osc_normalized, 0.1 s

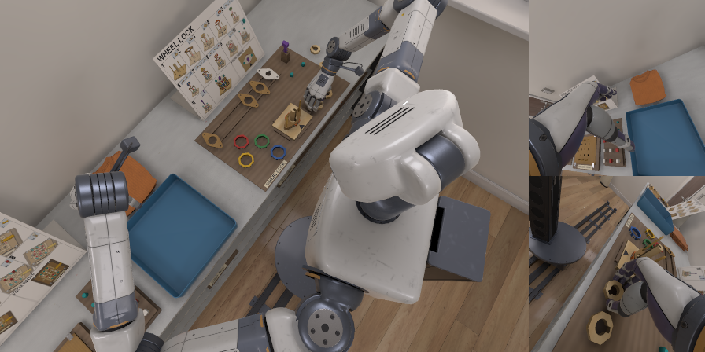R 237 -513 865, 0 0 -100, 28 96 0, 39, tips 15 21 124, 21 75 125, 4 76 125, -13 69 122, -27 72 109. L 587 145 1243, 0 0 -100, -100 0 0, 96, tips 15 12 123, 21 -106 124, 4 -106 125, -13 -107 122, -28 -104 102. Base. Camera 176 182 1880, 15 -30 -94, -94 -35 -3

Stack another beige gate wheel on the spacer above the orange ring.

[0.012, 0.016, 0.147, 0.012, -0.008, -0.027, 0.48, 0.000, 0.000, 0.000, 0.000, 0.000, 0.000, 0.000, 0.000, 0.000, 0.000, 0.000, 0.000, 0.000, 0.000, 0.000, 0.000, 0.000, 0.000, 0.000, 0.000, 0.000, -1.00, 0.000, 0.000, 0.000, 0.000, 0.000, 0.000, 0.000, 0.000, 0.000, 0.000, 0.000, 0.000, 0.000, 0.000, 0.000, 0.000, 0.000, 0.000]
